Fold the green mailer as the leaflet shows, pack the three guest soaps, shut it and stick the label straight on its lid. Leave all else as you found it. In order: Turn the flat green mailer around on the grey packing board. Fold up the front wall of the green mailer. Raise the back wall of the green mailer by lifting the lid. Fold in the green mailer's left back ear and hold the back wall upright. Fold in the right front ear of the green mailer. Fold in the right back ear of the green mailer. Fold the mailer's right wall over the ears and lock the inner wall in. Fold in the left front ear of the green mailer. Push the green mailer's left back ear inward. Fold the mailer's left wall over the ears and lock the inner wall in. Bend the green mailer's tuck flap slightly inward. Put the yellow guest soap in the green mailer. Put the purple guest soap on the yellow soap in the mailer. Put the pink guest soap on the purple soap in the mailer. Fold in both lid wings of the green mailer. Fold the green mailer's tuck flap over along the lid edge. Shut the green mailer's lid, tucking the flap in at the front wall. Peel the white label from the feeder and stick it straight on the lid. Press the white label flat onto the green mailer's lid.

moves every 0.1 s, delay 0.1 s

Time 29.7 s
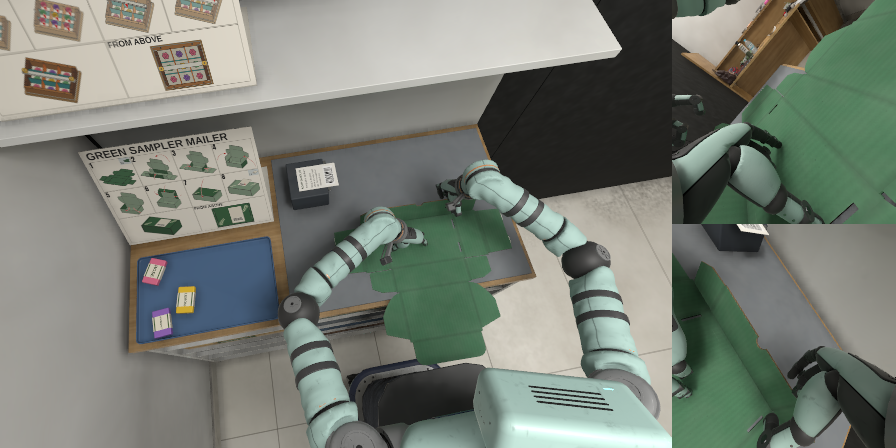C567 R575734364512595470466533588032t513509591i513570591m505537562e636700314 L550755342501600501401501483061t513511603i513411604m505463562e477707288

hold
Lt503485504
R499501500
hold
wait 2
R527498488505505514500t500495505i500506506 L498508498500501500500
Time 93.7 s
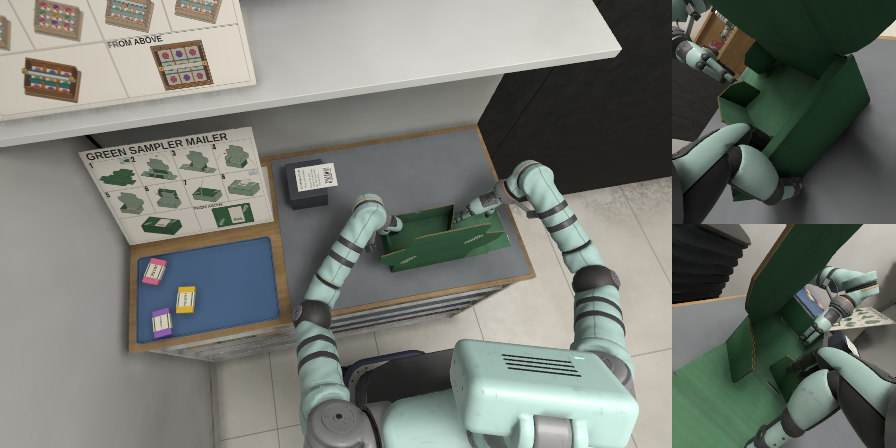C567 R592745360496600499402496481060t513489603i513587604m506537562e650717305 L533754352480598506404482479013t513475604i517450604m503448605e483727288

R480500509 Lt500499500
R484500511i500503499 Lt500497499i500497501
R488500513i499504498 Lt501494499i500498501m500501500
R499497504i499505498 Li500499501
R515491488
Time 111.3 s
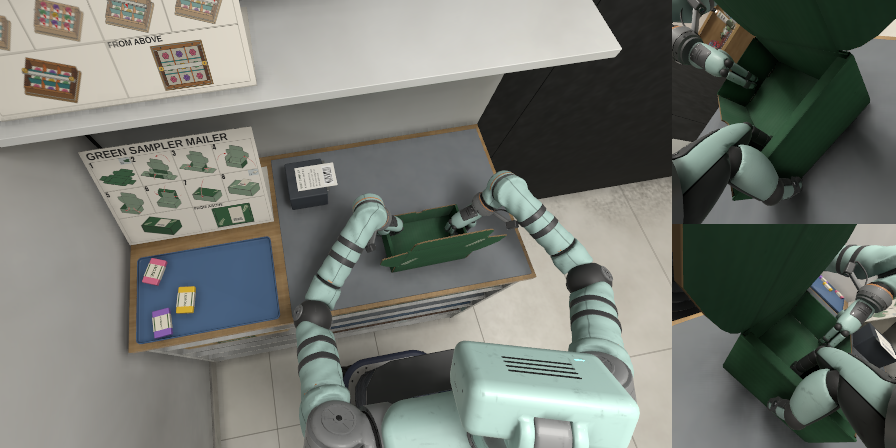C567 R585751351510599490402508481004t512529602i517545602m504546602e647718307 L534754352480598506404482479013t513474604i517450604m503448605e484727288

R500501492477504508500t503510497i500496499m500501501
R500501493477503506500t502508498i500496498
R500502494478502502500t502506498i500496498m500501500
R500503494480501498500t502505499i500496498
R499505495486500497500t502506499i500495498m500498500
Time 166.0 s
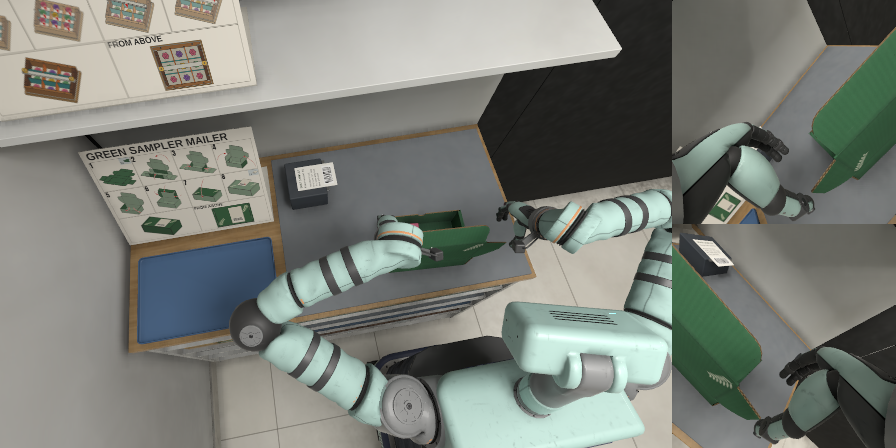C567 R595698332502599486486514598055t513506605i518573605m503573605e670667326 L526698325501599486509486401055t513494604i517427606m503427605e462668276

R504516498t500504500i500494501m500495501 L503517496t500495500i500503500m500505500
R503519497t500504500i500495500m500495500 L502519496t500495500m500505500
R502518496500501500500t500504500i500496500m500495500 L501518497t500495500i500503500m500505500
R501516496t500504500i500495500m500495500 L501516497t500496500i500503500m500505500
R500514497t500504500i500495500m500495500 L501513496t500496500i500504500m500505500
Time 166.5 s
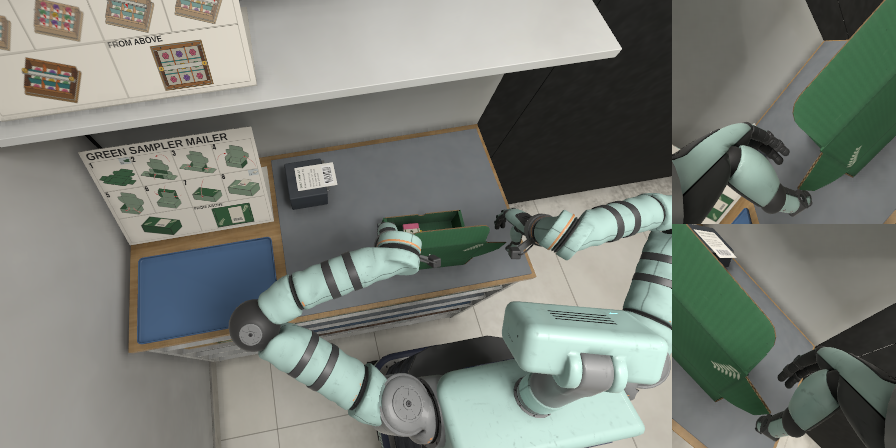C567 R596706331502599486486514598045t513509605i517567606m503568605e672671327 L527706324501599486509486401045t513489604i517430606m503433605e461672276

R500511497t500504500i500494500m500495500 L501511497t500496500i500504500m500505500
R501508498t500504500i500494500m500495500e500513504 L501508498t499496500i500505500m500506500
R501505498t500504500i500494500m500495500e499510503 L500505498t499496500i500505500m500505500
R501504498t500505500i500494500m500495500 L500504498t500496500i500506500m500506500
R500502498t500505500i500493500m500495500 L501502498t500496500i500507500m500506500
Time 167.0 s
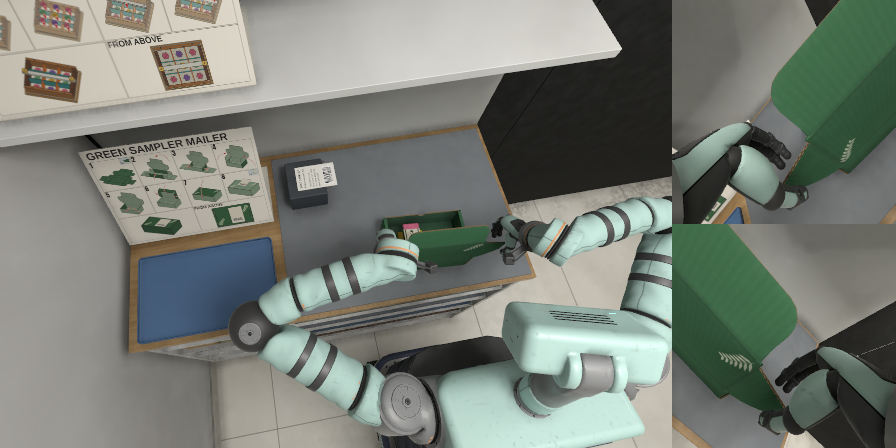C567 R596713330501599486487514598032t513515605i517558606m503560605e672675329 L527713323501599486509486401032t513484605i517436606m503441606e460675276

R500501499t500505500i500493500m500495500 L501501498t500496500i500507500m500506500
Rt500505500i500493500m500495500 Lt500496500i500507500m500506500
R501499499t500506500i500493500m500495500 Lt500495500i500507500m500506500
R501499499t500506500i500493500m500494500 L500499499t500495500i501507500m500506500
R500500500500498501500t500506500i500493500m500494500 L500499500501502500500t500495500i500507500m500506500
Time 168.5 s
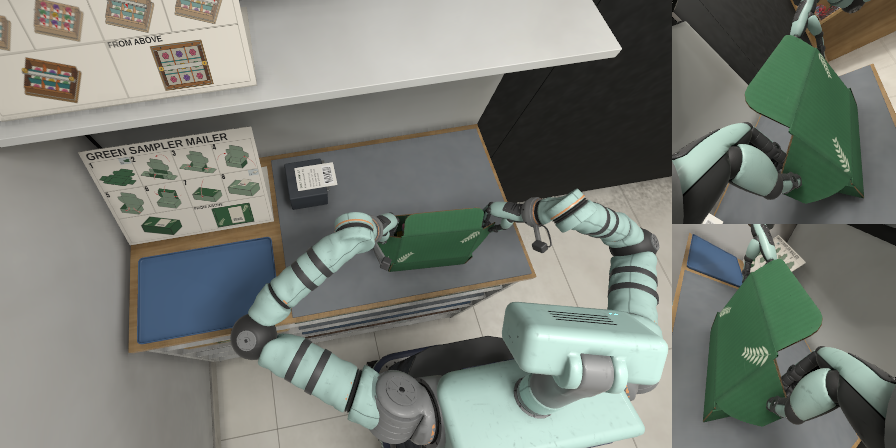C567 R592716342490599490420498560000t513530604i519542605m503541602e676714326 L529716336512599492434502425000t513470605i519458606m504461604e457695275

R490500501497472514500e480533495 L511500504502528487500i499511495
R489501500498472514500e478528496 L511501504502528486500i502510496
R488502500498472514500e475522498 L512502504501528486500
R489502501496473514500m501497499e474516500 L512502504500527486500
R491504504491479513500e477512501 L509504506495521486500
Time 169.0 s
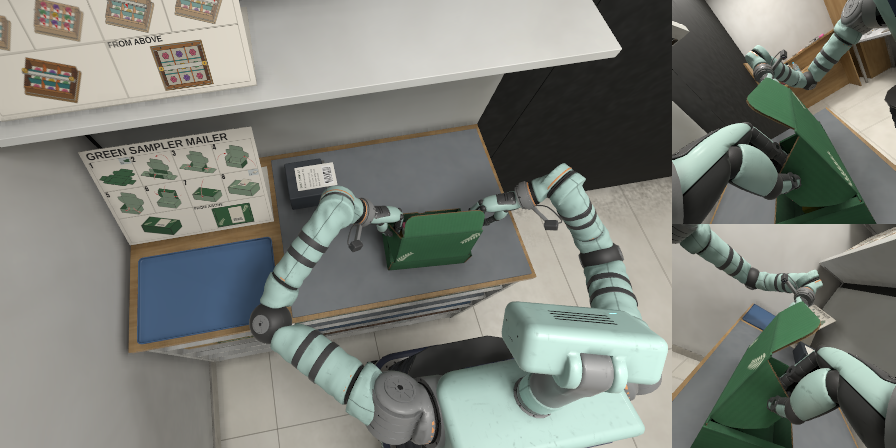C567 R586716344474594478404476513000t513531604i520541605m503542603e665730324 L535716339530594484408524468000t512470605i519459605m504460605e464708284

R492507508486487510500t503515495i496488494e481509501 L506507509489513487500
R495510511480496506500e487507499 L503510511482504489500e524520519
R498513512475504502500e493507497 L500513512477496492500e529531516
R500514511475508498500e498507496 L498515511476492495500t505482493m500506496e523527510
R501515510478510497500t503515495i493487494m500495498 L497516510478490498500e514517505
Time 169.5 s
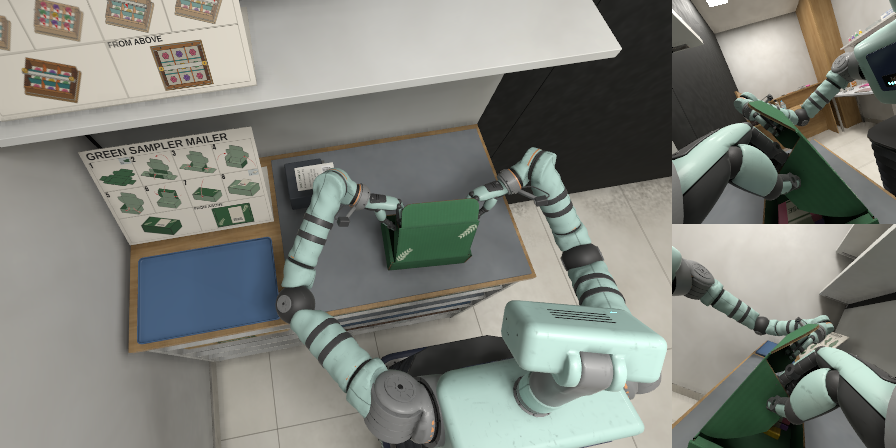C567 R582721349465577447408462506000t513530604i523541605m504543604e658734324 L537720345546577456411538475000t511471605i520458606m504459605e476719294

R503514510482508498500 L496515509482492498500e514514505
R504513509486504499500 L495514506486496497500e517516506
R502508504492502500500 L497509503492498498500t506482493i496513494m502506497e513511505
Rt504516494m500496497 L499503500e506504503
hold
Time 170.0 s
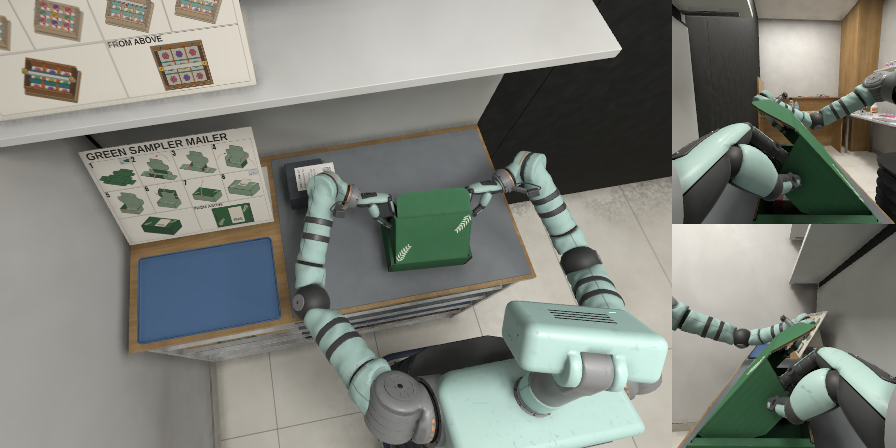C567 R584728354461560430408470526000t513530604i520543606m504542604e658737323 L535728349553560440416531455000t512471604i521457606m503459605e483727296

L499498497500500500500t504482494i493515493
hold
Rt504515495m500495497
Rt503511497i497488495m500496498 Lt505483494i498513495m500507496
R501498499t501504499i499496499m500499499
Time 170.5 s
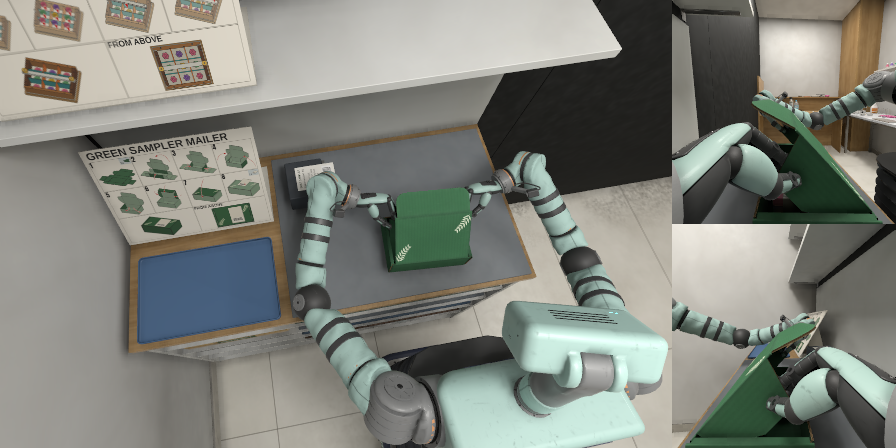C567 R583728354461560430408470526000t514530604i520543606m504542604e658737322 L535728349553560440416530456000t513470604i517457606m504459605e483727296

Rt500500499i499500500m500501500
Rt500499500i498500500m500502500
Rt500498500i499500499m500502500
Rt500498500i500500499m500502500
Rt500494500i500506499m500507500
Rt500487500i499514497m500513501
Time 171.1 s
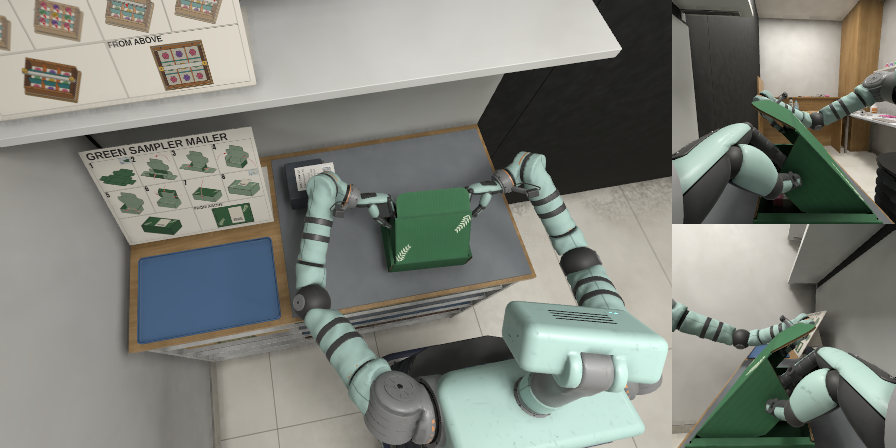C567 R583728354460559430408470527007t513527604i521547607m503545604e658737322 L535728349553560440416531456000t512470604i514455606m504459605e483727296

Rt500489500i497518495m500513501
Rt500495500i499511498
Rt500501500i498504500 Lt504483494i502511496m500507496
Ri499498502
hold
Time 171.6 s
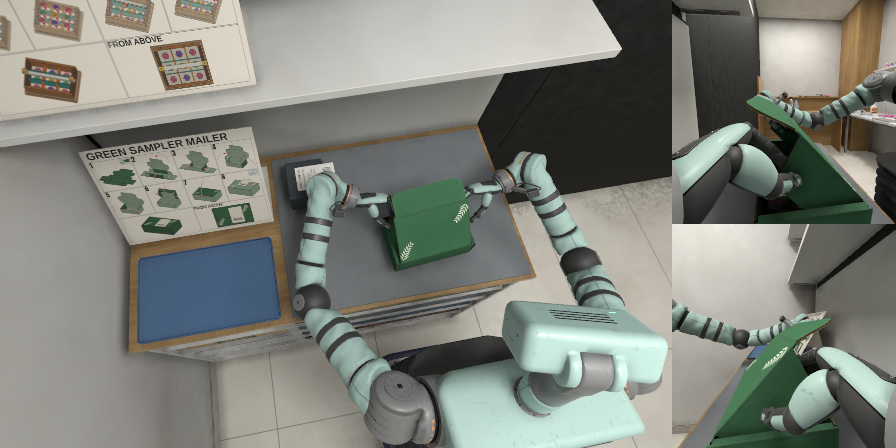C567 R584728354460559430409470527031t513518604i518563604m503559605e658737322 L535728349553560440416530456000t513470605i516458605m505460605e483727296

Ri499497501
R501499499
R502499499i500497500
hold
R502498499
hold
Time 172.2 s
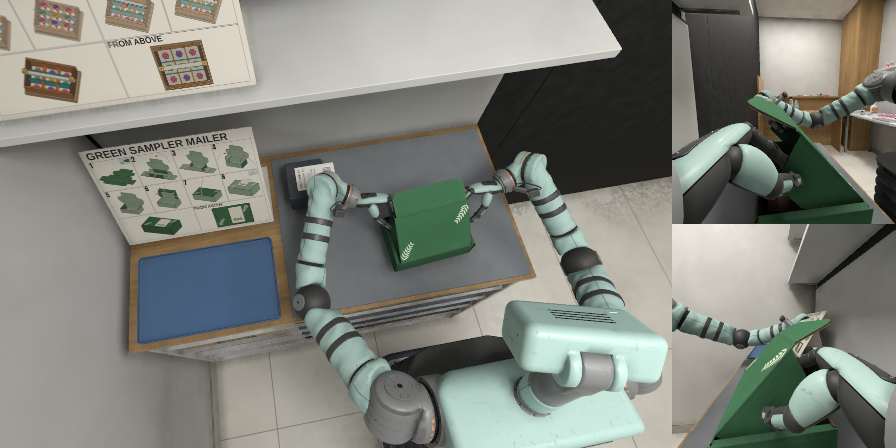C567 R584728354460559430408470527028t513519604i518560605m503559605e658737322 L535728349553560440416530456000t513470605i517458605m506460605e483727296

R501497501501500500500
R501496503502500500500
R501495506504501501500
R500494510505501501500
R500492514507500501500
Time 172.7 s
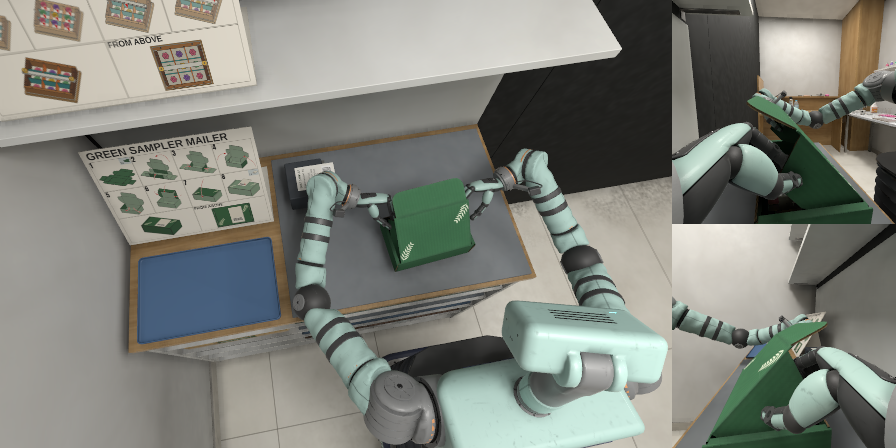C567 R584727356460561432409469526028t513519604i518559605m503559605e658735323 L535728349553560440416530456000t513471605i517458605m506460605e483727296

R502492515510500501500 Li499510496m498508495
R508493512511500502500
R517495509510500501500
R529498505508499498500i499494499
R541499501507497495500i499489499 Lt501485494i501513494m497506497
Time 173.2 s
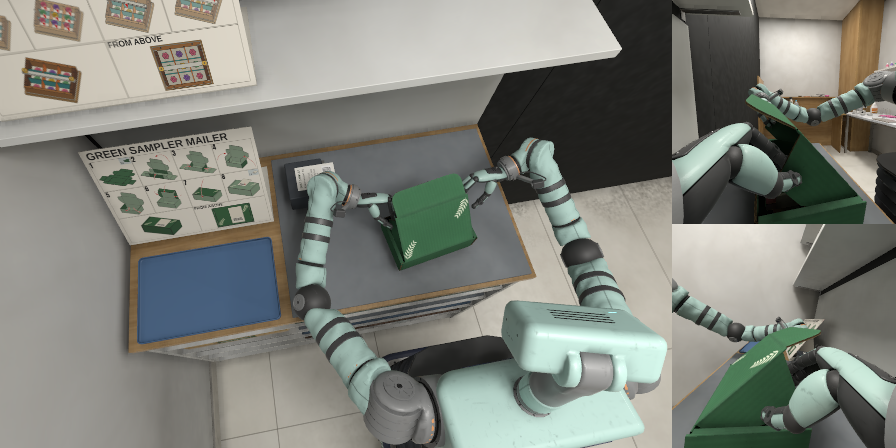C567 R587725363460572443409465519034t513519604i518567606m503563606e657731326 L536728349553560440416530456000t514468604i516457606m507458605e484727296

R544503487507496494500i499482499m500490498
R541508472507496494500i499474498m499483496 Lt499494497
R500498498500500500500t499496500m499479495 L500498498500500500500i490528492m499518492
R493496508498501502500t499488500i500472501m498484496 L499498499t499500500
R503498502500501501500i500480499m499490495
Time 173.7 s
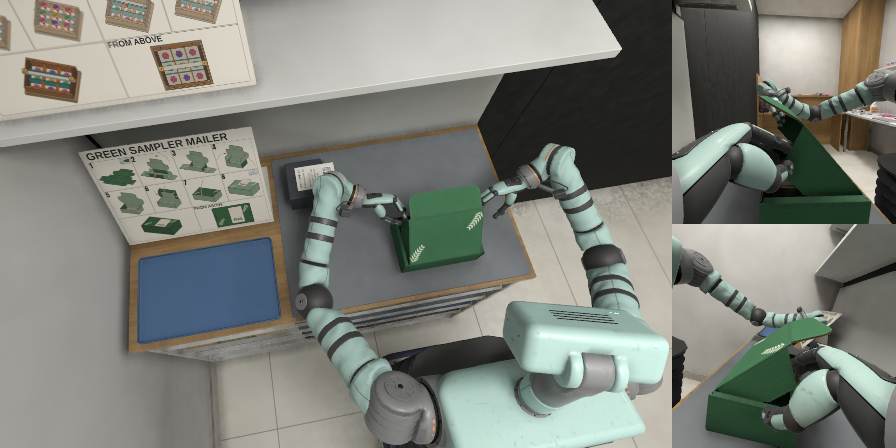C567 R597727357471580447404472509044t513518604i517575605m504573608e666730324 L539728348552560439415529456000t514455599i528445608m503449610e485728297

Rt500492500m499493495 Li488523493
Lt500497499
Rm499491496 Li492524492
R503498501i500482498
R500498500
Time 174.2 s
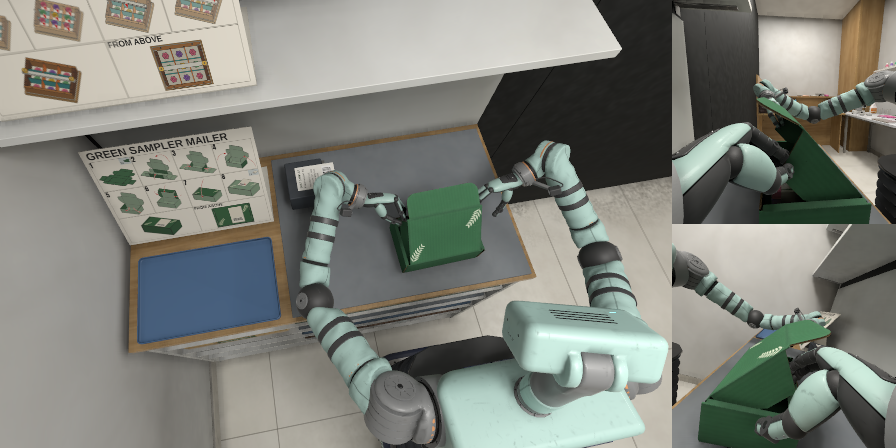C567 R597727357471580447404472509053t512507604i517573605m503572605e666730324 L539728349553559439415530456000t513457600i520446608m502450609e485728297

R498498500i500482498m500490497
R496499499i500483499
R495499499
R495499500i500487499m500493499 Li490519494m501512494
R497500500i500490499m500495499
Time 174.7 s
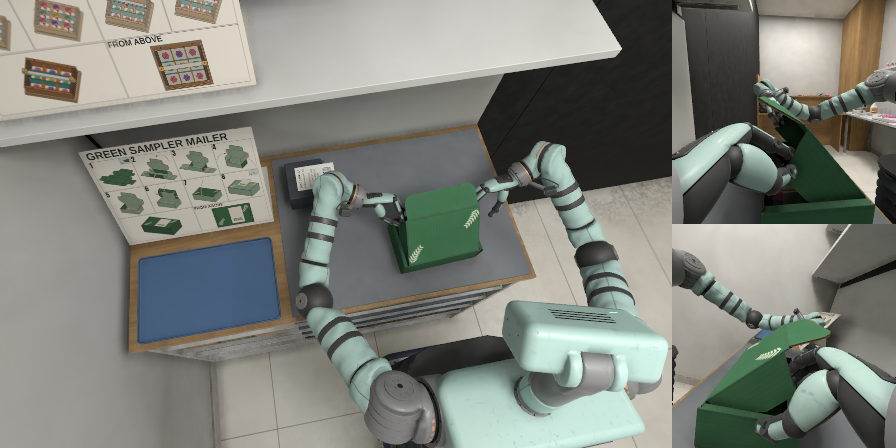C567 R594727357471579447405471510047t512507604i518566605m503568603e664730324 L539728349553559439415529456000t515461601i526450607m503454608e485728297

Ri500493499m500497500
Ri500495500m500499501
Ri500497500m500501501 Lt502492497m502510495
Rt500503500i499496500m501499501
R500499499t500497500i499502500m501505501
R498499498t500491500i499510501m501513501
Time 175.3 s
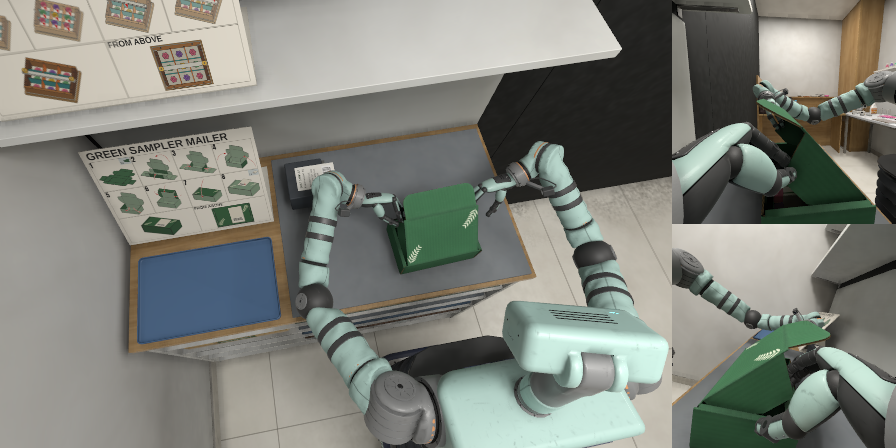C567 R593728358470579447405471510045t513508604i518565606m504567605e664730325 L538728349553559439415530456000t512462602i516451607m502454608e485727297

R497499498t500489500i500514500m500515500 Lt501491496i501518493m502509495
R496499498i500514500
R497499498
R498499498i500504499 Lt500490496i499513495m500508496
R498499499
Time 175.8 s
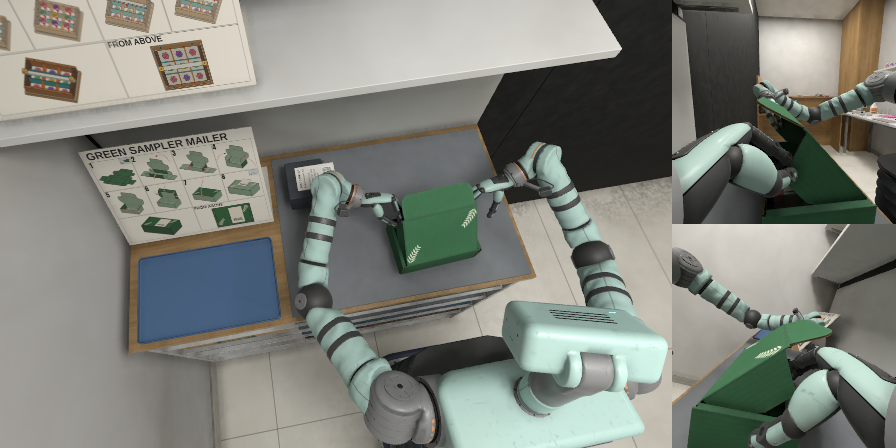C567 R591728357470579447405471510072t512497604i517582606m504582605e663731325 L538728349553559439415530456000t513463602i519453607m504455608e484727297

R499498500
R499498502 Li498513496m501506497
R499498505
R498497507
R498496509
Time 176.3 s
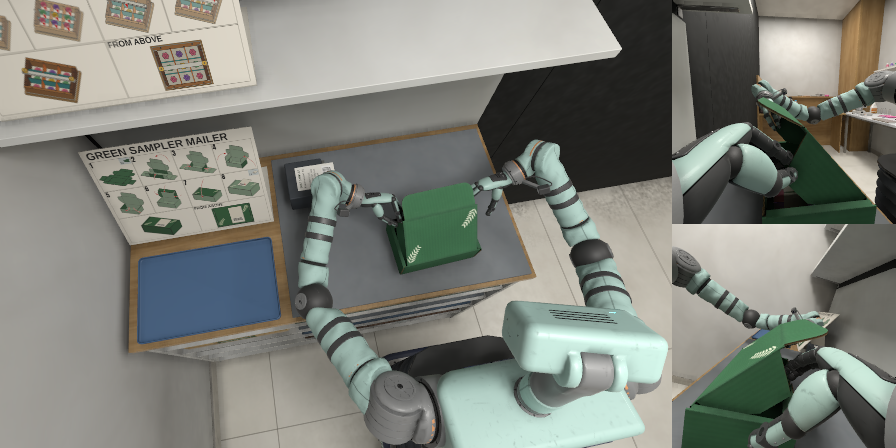C567 R591728359470579447405471510073t513497604i517582605m504582605e662730325 L538728349553559439415530456000t513463602i520452607m503455608e484727297

R499496510
R500496509
R500497505 Lt498489495
hold
hold
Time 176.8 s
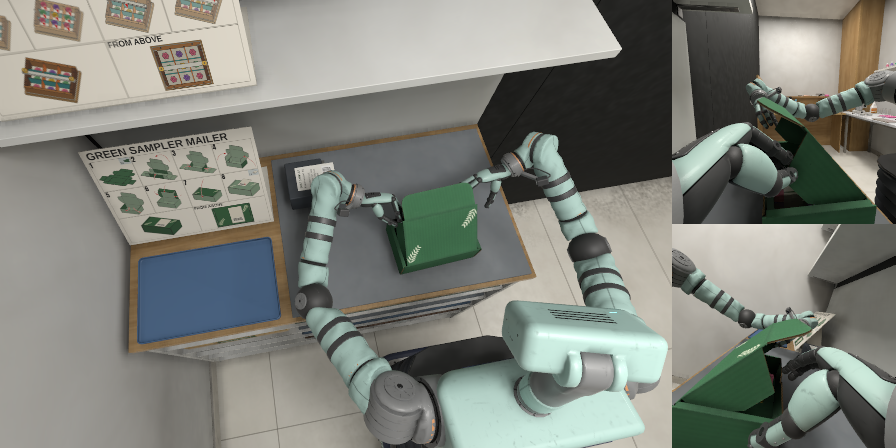C567 R590727364470579447405471510073t513497604i517582605m504582605e659726328 L538728349553559439415530456000t513463602i520452607m503455608e484727297

R500498499
hold
R501498499t500504500i500496500m500496500
R505498502503500501500t500509500i500490500m500491500
R510497504506500502500t500512500i500488500m500488500
R516497505509500502500t500512500i500488500m500488500
R523498506510500502500t500512500i500488500m500488500e508501497
R531500504506497499500t500511500i500493500m500489500e512496498
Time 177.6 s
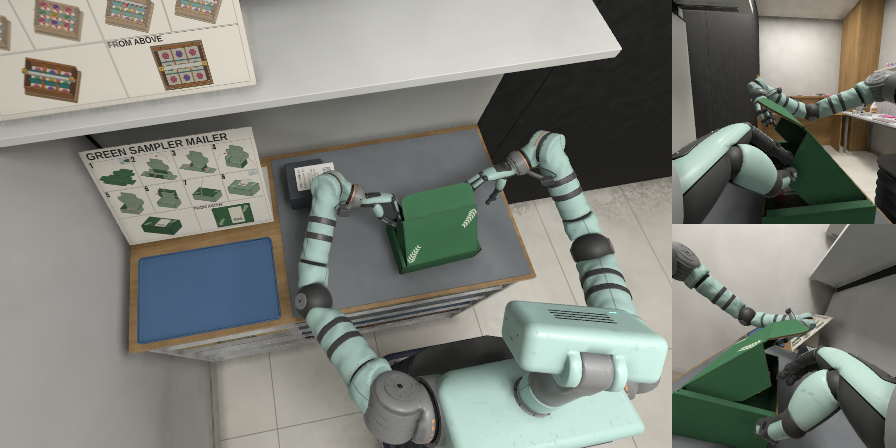C567 R595726366469583454405468508050t513508605i517570605m504570605e661726327 L538728349553559439415530456000t513463602i520452607m503455608e484727297

R536502498503495495500t500503500i500495500m500495500e518491499
R532507480502494494500t500503500i500496500m500497500e525501491
R524512460502494494500i500498500
R517516448502494494500t501511498i500493499m500496499
R512517444501494494500t500503500i500498500m500499500
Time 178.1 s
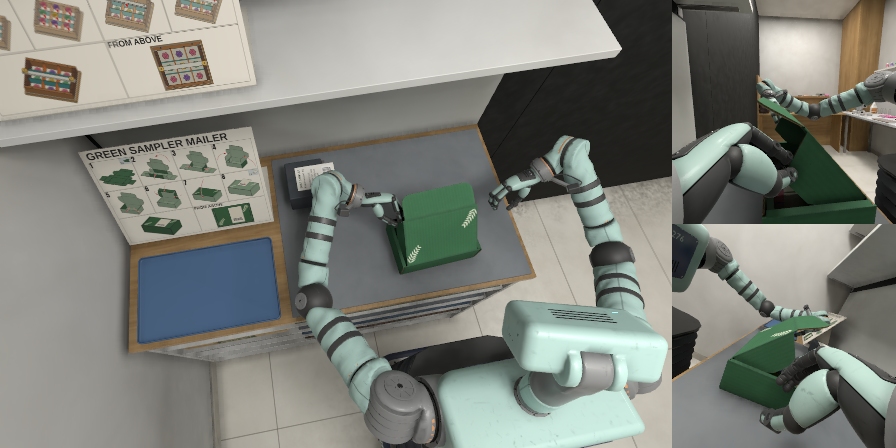C567 R611730359478588459403475498031t513517605i517560605m504561605e674728321 L538728349553559439415530456000t513463602i520452607m503455608e484727297

R508517443500494495500t501511497i500493498m500496499e522518473
R502516444500494495500t500497501i500503501m500501501e515518475
R487513453500495495500e502515487
R472510465500496496500t499494501e487514500
R461506477500497497500e474512510
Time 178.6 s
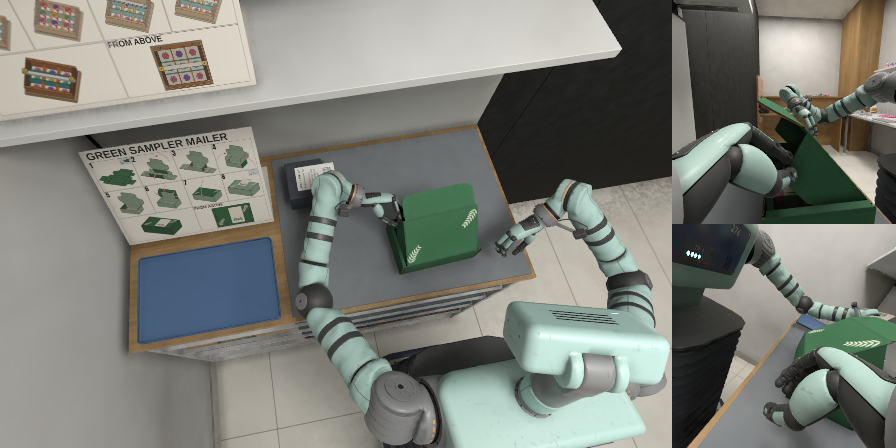C567 R613740330491591459402485487024t513522604i517558605m504559605e684737308 L538727349553560439415530456000t513463602i520452607m503455608e485727297

R456502486500498498500e466509515
R454500489500498499500e462507516
R455500490500498499500e462506514
R462500495501499499500e466504512
R471500500
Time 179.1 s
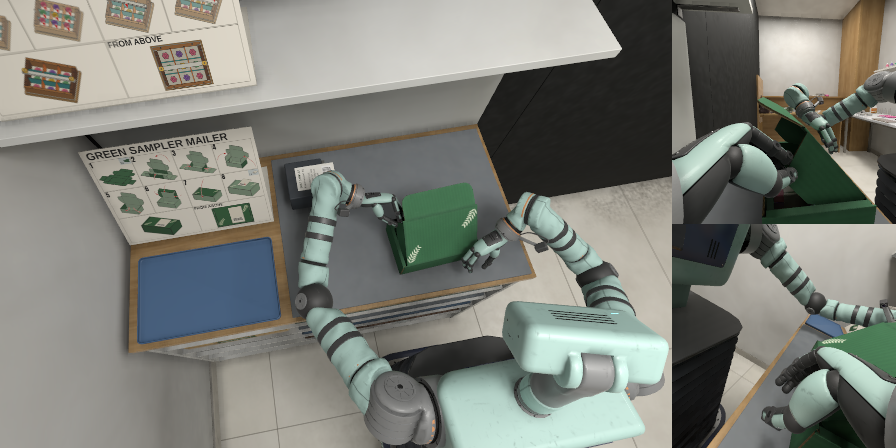C567 R590742323498591459402490482028t513519604i517560606m504559606e667742315 L538728349553559439415530456000t513463602i520452607m503455608e485727297

R483500505
R494498507500500501500
R499498504
hold
hold
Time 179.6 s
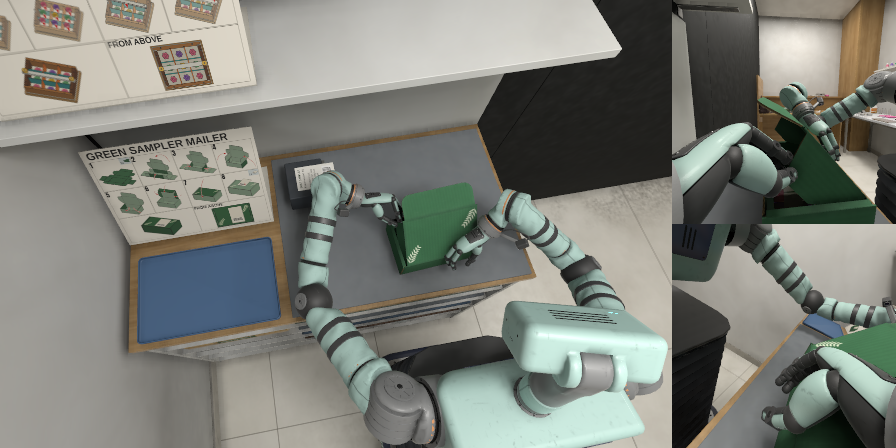C567 R581743325498591460402490482028t513519604i517560606m504559606e660741319 L538728349553559439415530456000t513463602i520452607m503455608e484727297

hold
hold
R500498500
R499498500
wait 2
Li497513496
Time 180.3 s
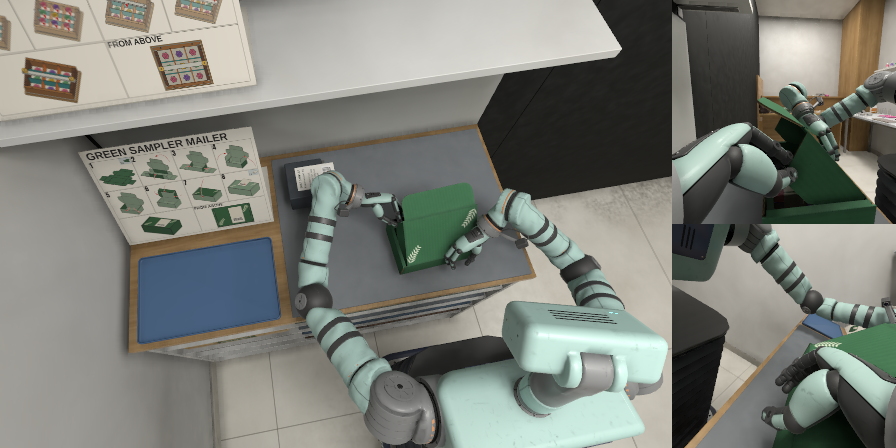C567 R581743326498591460402490482028t513519604i517560606m504559606e659741319 L538728349553559439415530456000t513463602i520452607m503455608e484727297

R499499498 Lt499495498i498506498m500503498
R498499498 Lt500501500i501500500m500499500
R498498499 L501499499i500499500
L502499499t500501500i500499500m500498500
Lt499502500i500498500m500498500
L501499498t499503500i501495500m500496499
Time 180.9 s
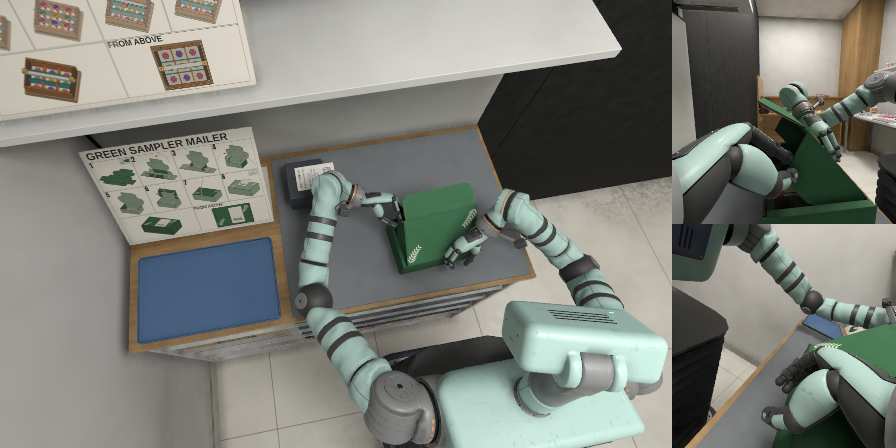C567 R580742325498591460402490482028t513519604i517560606m504559606e659741319 L538728349553559439415530456000t514465602i520450607m503453608e485727297

Lt499513501i499490497m501489498
L501498499t499523502i499486496m501486499
Lt500524502i498480497m500485499
Lt500522501i498483499m500484499
L500498501501500501500t500519500i499485500m500483499
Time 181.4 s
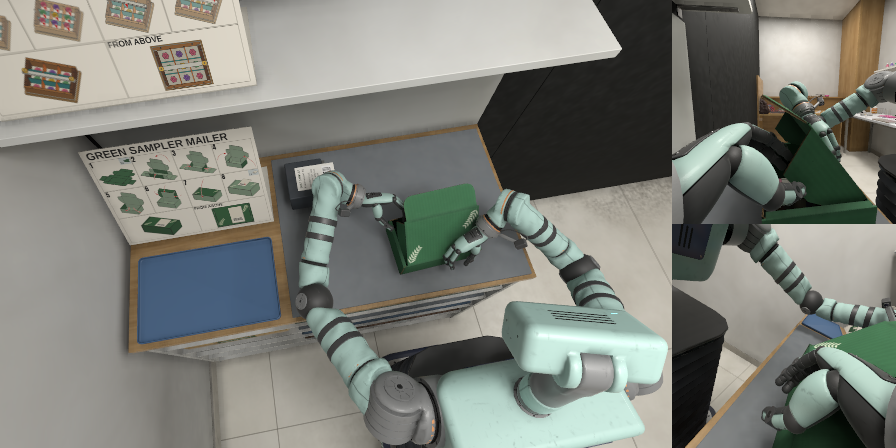C567 R580742325498592460402490482028t513519604i517560606m504559606e659741319 L538728349553559439416530456034t513485604i519437605m503439606e485727297

L500497503502500501500t500518499i499486500m500482499
L498496506503500501500t500514499i500488501m500482500
L495495509505500501500i500491500
L494493512507500501500i500494499
L493492513507500502500
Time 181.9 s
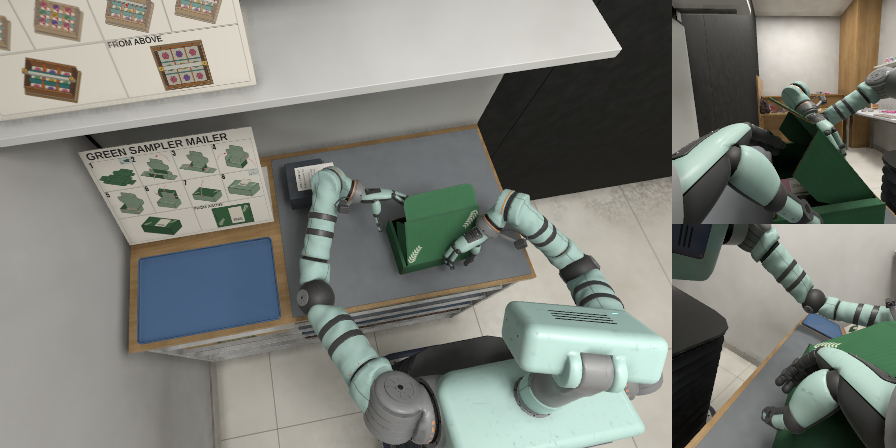C567 R580742325498592460402490482028t513519604i517560606m504559606e659741319 L537727352552563442415531457081t513510604i518414605m503413606e486725299

L496494508505500502500
L499498501
hold
hold
hold
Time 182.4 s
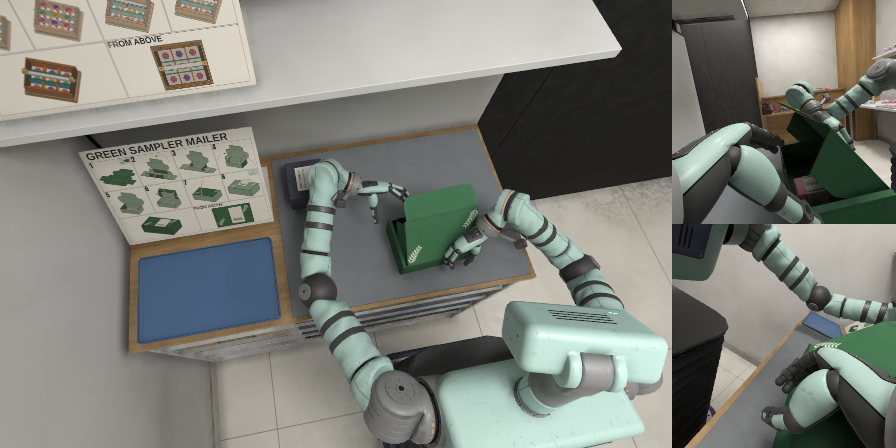C567 R580742325498592460402490482028t513519604i517560606m504559606e659741319 L535725357551568447414532460081t513510603i518411604m503411606e487722302

hold
L501498499
L502498499
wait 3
L491498499505500501500
L482496498509497503500
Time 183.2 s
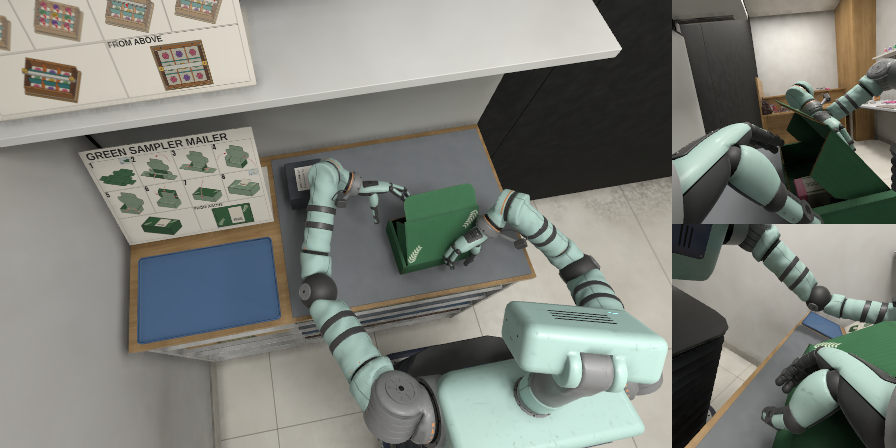C567 R580742325498592460402490482028t513519604i517560606m504559606e659741319 L535725357551569448414533460081t513510603i518411604m503411606e487722302

L475491491508486507500
L472487484505474510500
L476482482505468511500
L484478484505468511500e471503461
L495473488504468511500e477494472
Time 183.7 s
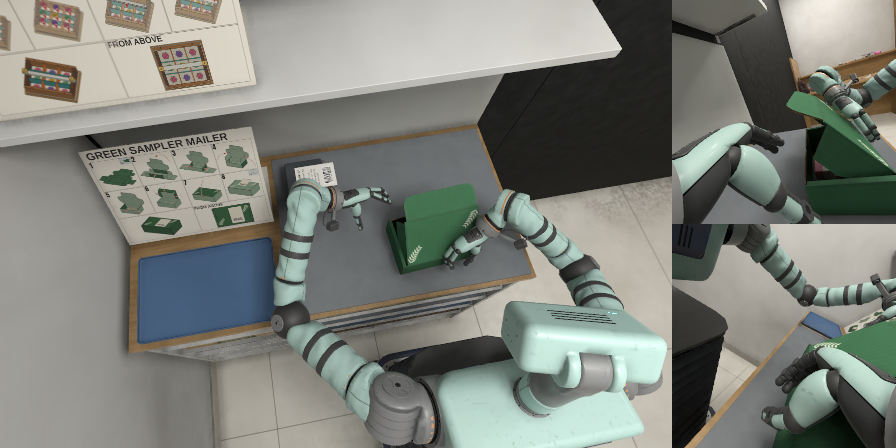C567 R580742325498592460402490482028t513519604i517560606m504559606e659741319 L522719352552583479431526432081t513510603i518411604m503411606e471725286

L506468491504468511500e480482482
L513465493504468511500e484470492
L518463495505468511500e490460503
L528467497505468511500e500454519
L536474500504470510500e512453534
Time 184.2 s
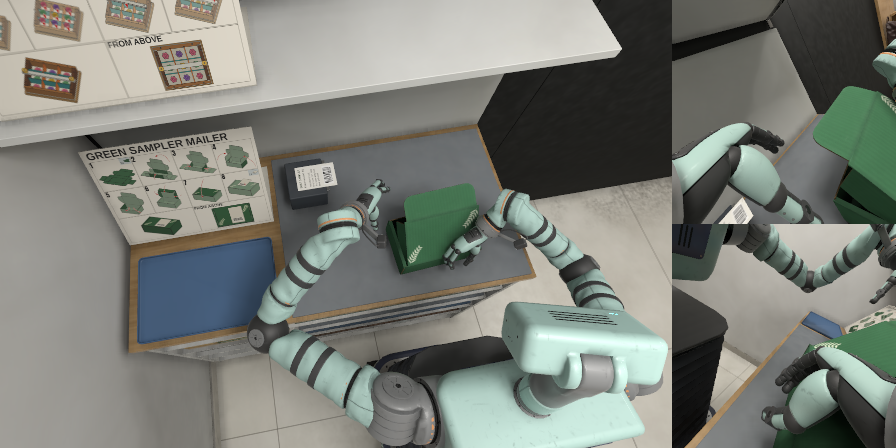C567 R580742325498592460402490482028t513519604i517560606m504559606e659741319 L526702349534593515478524405081t513510603i518411604m503411606e461712278

L540484504504476507500e524463541
L543494507503483505500
L544500508502487503500
L544502507502489503500
L544502507501490503500
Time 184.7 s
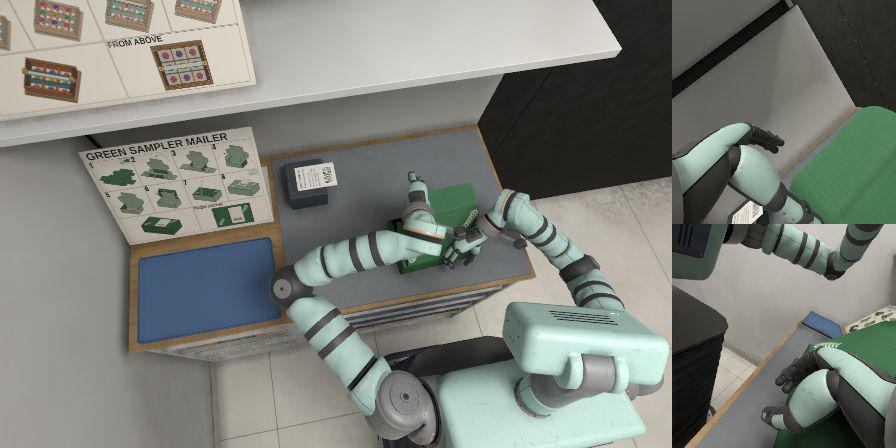C567 R580742325498592460402490482028t513519604i517560606m504559606e659741319 L548698353514594530511529405081t513510603i518411604m503411606e475692298

L541502507501490503500
L525501503501494502500
hold
L499499498
hold
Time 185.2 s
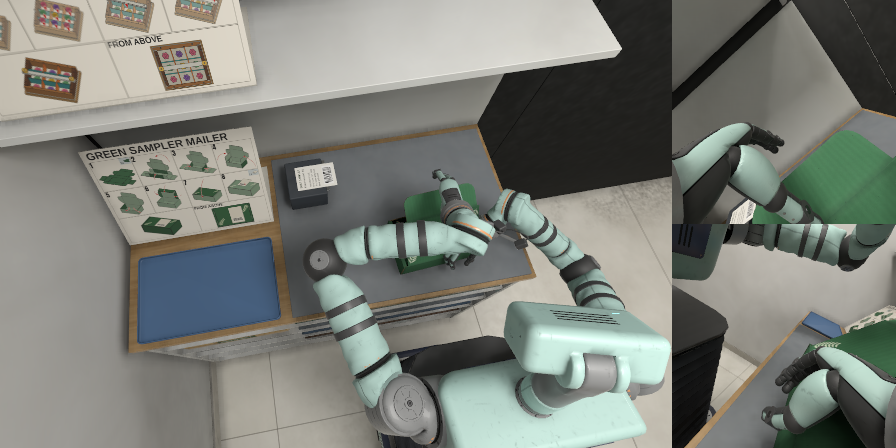C567 R581742325498592460402490482028t513519604i517560606m504559606e659741319 L562699355507594533521531407081t513510603i518411604m503411606e492683309

hold
hold
R501499500 L501507497501500500500
L501516495502499500500
R501499500 L501519495502499500500e500518502
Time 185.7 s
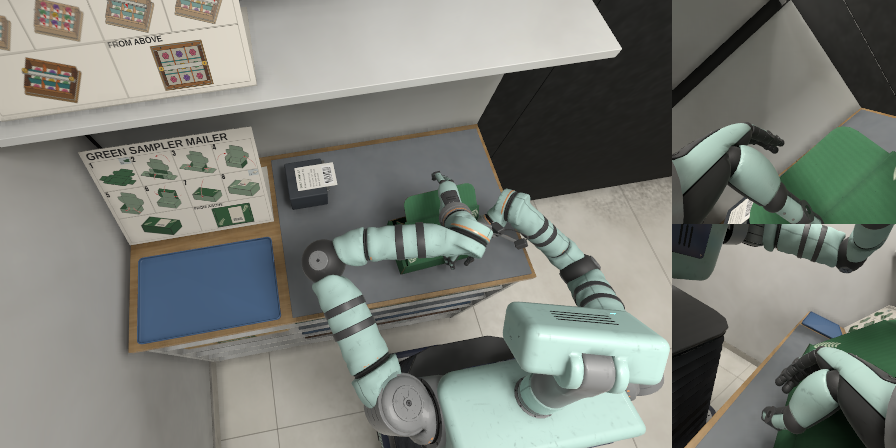C567 R581742325498592460402490482028t513519604i517560606m504559606e659741319 L562702354507594534521532408081t513510603i518411604m503411606e492684309

L501518495502500501500
L501513495
L501506495
L502504495
L502504496
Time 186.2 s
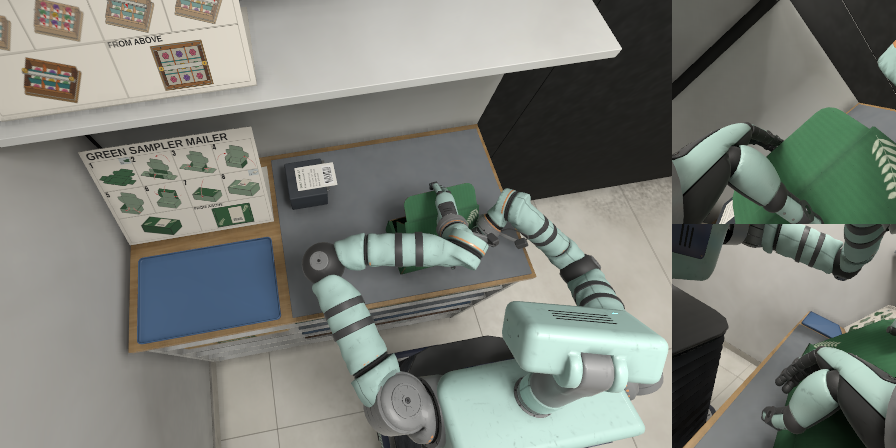C567 R581742326498592460402490482028t513519604i517560606m504559606e659741319 L563710352506593536521534408081t513510603i518411604m503411606e491690310

L501505498499500499500
L500505500498500499500
L499506501497500499500i500505502
L499507501496500499500i500506502
L500508502493500499500
